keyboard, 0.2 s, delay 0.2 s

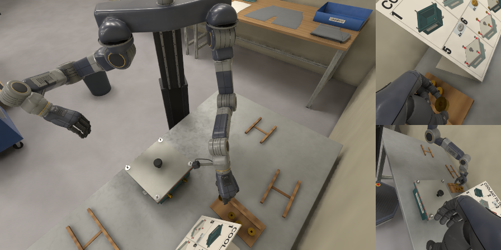R -468 595 498, -1 100 0, 100 1 -4, 40, tips 15 19 124, 21 74 126, 4 74 125, -13 75 122, -28 76 109. L 101 831 302, 0 100 -1, -27 1 96, 14, tips 15 -27 124, 15 -68 125, 7 -44 67, -10 -42 60, -21 -40 54. Base. Camera 916, -4 76 65, 100 5 0

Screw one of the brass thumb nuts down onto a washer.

L> a13 r20 w16 e3 x14 thumb 1 -3 -1 index 0 3 -1 middle 0 0 -1 little 0 0 -1
